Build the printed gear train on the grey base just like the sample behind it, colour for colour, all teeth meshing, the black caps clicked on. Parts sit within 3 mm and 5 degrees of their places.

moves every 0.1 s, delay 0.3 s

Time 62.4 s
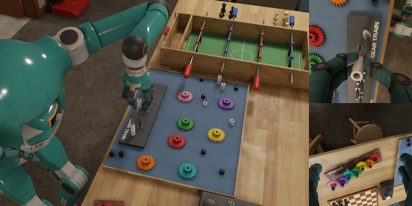C544 R416676361526596511538480590126t500425646i512574647m488574647e337646326 L486705454503600499404503528005t500512645i512489647m488489647e502657527

L500519500
L500528500
L500535500
L500530500
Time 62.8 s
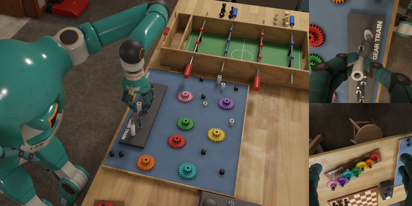C544 R416675361526596511538480590126t500425646i512574647m488574647e337646326 L486709455506600499404506528005t500512646i512489647m488490646e502658527

L500520500
L500512500
L500506500
L500503500
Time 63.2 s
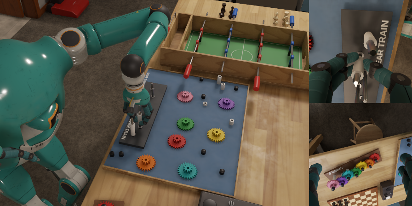C544 R416676361526596511538480590126t500425646i512574647m488574647e337646326 L486722455505600500404505527005t500512646i512489647m488490646e503664527

hold
hold
Lt500497499i500503499m500502500
L500500500t500499500i500501500m500501500
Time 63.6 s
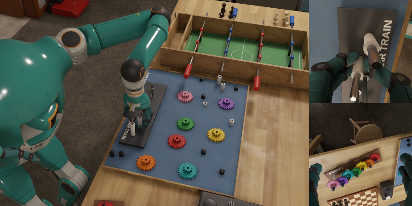C544 R416676361526596511538480590126t500425646i512574647m488574647e337646326 L486726455506600499404506528005t500512646i512489647m488490646e504666527

Lt500501500i500499500m500499500
Lt500502500i500498500m500498500
Lt500504500i500497500m500497500
Lt500505500i500495500m500495500
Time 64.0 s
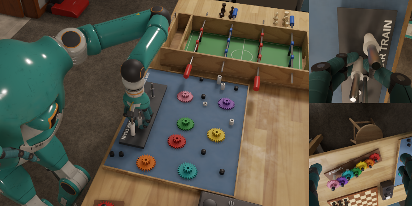C544 R416676361526596511538480590126t500425646i512574647m488574647e337646326 L486726455506600499404506528006t500512646i512489647m488489646e504666527

Li500496500m500496500
Lm500498500
Lm500499500
hold
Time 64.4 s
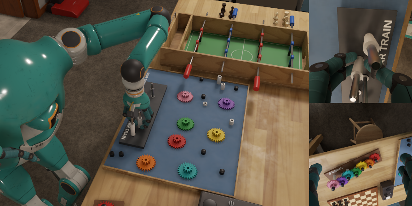C544 R416676361526596511538480590126t500425646i512574647m488574647e337646326 L486726455506600499404506528012t500515646i512486647m488486646e504666527

L500498500t500501499m500498500
L500488500
L500475500t500501500
L501461501
L504453503e495478505
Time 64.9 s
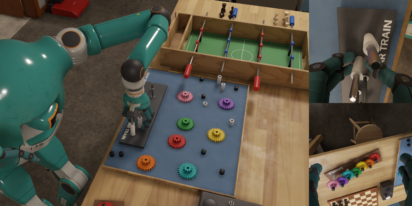C544 R416676361526596511538480590126t500425646i512574647m488574647e337646326 L486726455506600499404506528017t500518646i512483647m488484646e504666527

L518464513500497500500e488481518
L534479523500494501500e482488529
L543492529500493502500e479492532
L546498530500493501500
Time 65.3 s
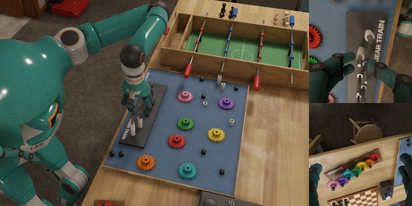C544 R416675361526596511538480590126t500425646i512574647m488574647e337646326 L487710455506600499404506528019t500519646i512483647m488482647e502659528

L546501531501493500500
L546501531500493500500
L545502531500493500500
L545502531500493500500
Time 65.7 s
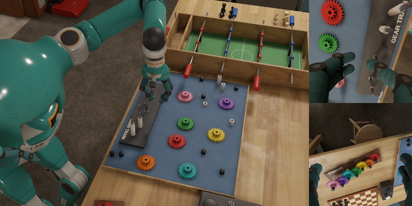C544 R416676361526596511538480590126t500425646i512574647m488574647e337646326 L504704467504600499402504518019t500519646i512483647m488482647e494655541

L546503530500492500500
L546504530500492500500
L546505530500493501500
L545505530500493500500
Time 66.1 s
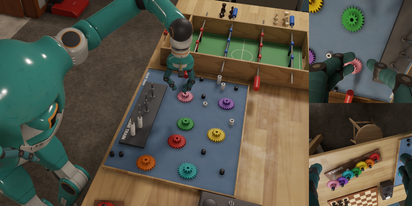C544 R416675361526596511538480590126t500425646i512574647m488574647e337646326 L525705480503600499400503507019t500519646i512483647m488482647e489654547

L545505530500493500500
L545506530500493500500e512506487
L544512528500493500500
L540516525500494500500
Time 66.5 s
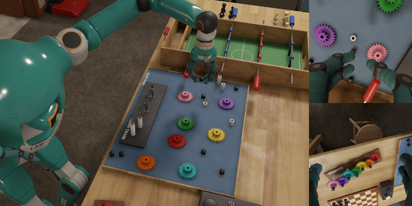C544 R416676361526596511538480590126t500425646i512574647m488574647e337646326 L545707493501600499400501496019t500519646i512483647m488482647e491656546

L527523517501496500500
L513525507501498499500
L505520502
L502512500
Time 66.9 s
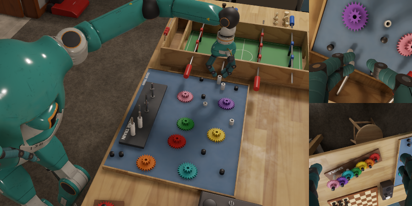C544 R416676361526596511538480590126t500425646i512574647m488574647e337646326 L564712506500600499401500485019t500519646i512483647m488482647e497660538

hold
hold
L500500500
hold
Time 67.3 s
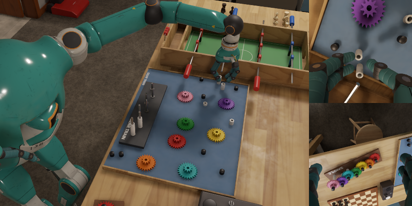C544 R416676361526596511538480590126t500425646i512574647m488574647e337646326 L568720509500600500401500483019t500519646i512483647m488482647e498664537

L500502500
L501509501
L501517501
L501519501
L500516501
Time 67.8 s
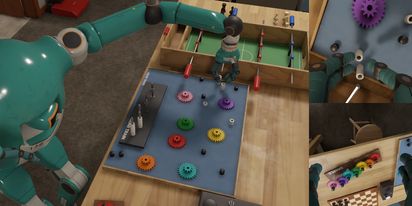C544 R416676361526596511538480590126t500425646i512574647m488574647e337646326 L568721509501600500401501484019t500519646i512483647m488482647e498664537

L500511500
L500506500
L500503500
hold
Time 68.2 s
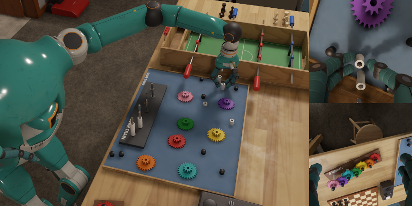C544 R416676361526596511538480590126t500425646i512574647m488574647e337646326 L569728509501600500401501484019t500519646i512483647m488482647e499666537

hold
Lt500495500i500505500m500504500
Li500506500m500505500
Lt500494500i500506500
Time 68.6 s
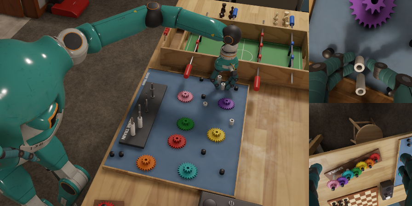C544 R416676361526596511538480590126t500425646i512574647m488574647e337646326 L568730509501600500401501484019t500519646i512483647m488482647e499667537

Lt500494500i500506500m500505500
Lt500494500i500506500m500505500
Lt500499500i500502499m500505500
Lt500497498i500503498m500501499
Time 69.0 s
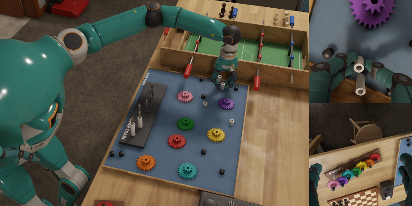C544 R416676361526596511538480590126t500425646i512574647m488574647e337646326 L568730509501600500401501484009t500513646i512488647m488487647e499667537

Lt500495498i500504498m500502499
L500498500
L500488500m500502499
L500476500t500496498
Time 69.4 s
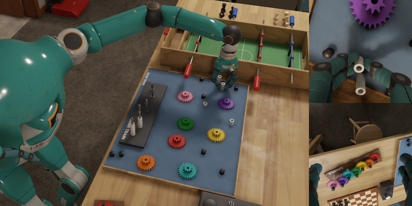C544 R416676361526596511538480590126t500425646i512574647m488574647e337646326 L568730509501600500401501484006t500512646i512490647m488489647e499667537

L500462500
L498453499
L487456494500502500500
L475465489500504500500
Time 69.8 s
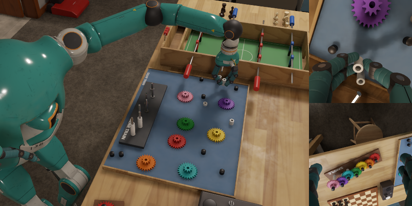C544 R416676361526596511538480590126t500425646i512574647m488574647e337646326 L568723509501600500401501484005t500511646i512490647m488488647e498665537

L463478484500506500500
L455490479500507501500
L451496477500508501500
L451498477500508501500
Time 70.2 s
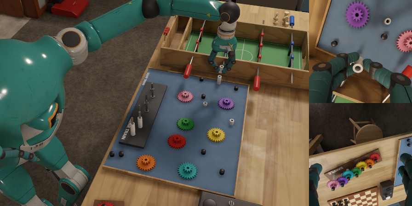C544 R416676361526596511538480590126t500425646i512574647m488574647e337646326 L558704504502600499401502489005t500511646i512490647m488488647e493657542

L451498477499508501500
L451499477499508501500
L451500477500508501500
L451500477500508501500
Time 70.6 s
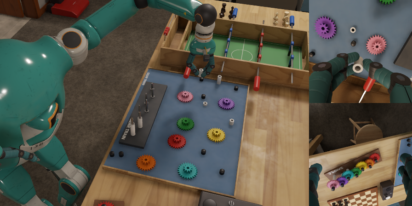C544 R416676361526596511538480590126t500425646i512574647m488574647e337646326 L539703496502600500400502500005t500511646i512490647m488488647e487653549

L452501477499508501500
L452502476499508501500
L452503476499509501500
L453505478500508501500
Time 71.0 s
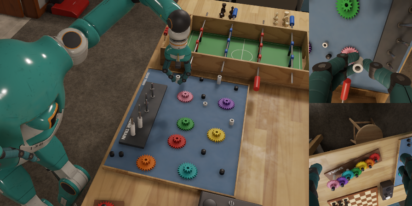C544 R416676361526596511538480590126t500425646i512574647m488574647e337646326 L518702486502600500401502512005t500511646i512490647m488488647e482650552

L464509483500506501500
L476512488499504501500
L487511493499502501500
L495509497
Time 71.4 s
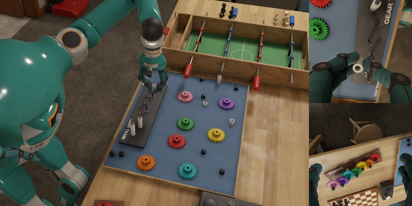C544 R416676361526596511538480590126t500425646i512574647m488574647e337646326 L497704477502600500403502524005t500511646i512490647m488488647e483650551

hold
L500502500
L500500500
hold
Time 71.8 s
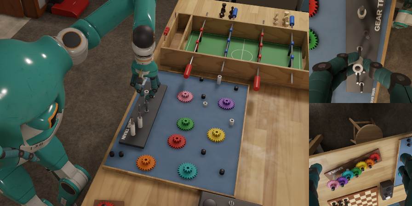C544 R416676361526596511538480590126t500425646i512574647m488574647e337646326 L492709474501600499404501527005t500511646i512490647m488488647e486652549

L500500500
L500503500499500497500
L499507500499500495500
L499508500t500497499m500503499
L500508500
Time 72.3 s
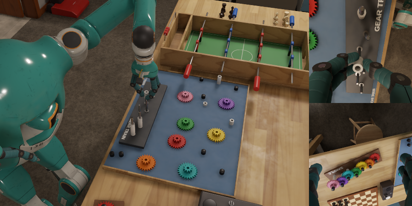C544 R416676361526596511538480590126t500425646i512574647m488574647e337646326 L492709474501600498404502527005t500511646i512490647m488488647e486652550

L500513500
L500519500
L500527500
L500531500
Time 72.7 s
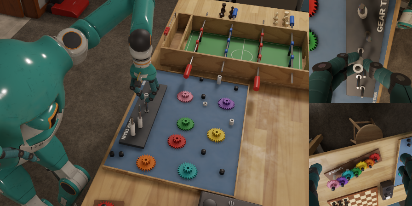C544 R416676361526596511538480590126t500425646i512574647m488574647e337646326 L492713474505600498404506527005t500511646i512490647m488488647e485652550

L500523500
L500510500e501498498
Le499495500
hold
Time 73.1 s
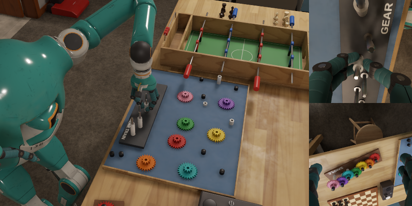C544 R416676361526596511538480590126t500425646i512574647m488574647e337646326 L492725474505600498404505527005t500512646i512490647m488488647e487655549

hold
hold
Lt500497499i500503499
Lt500499500i500501500m500501500
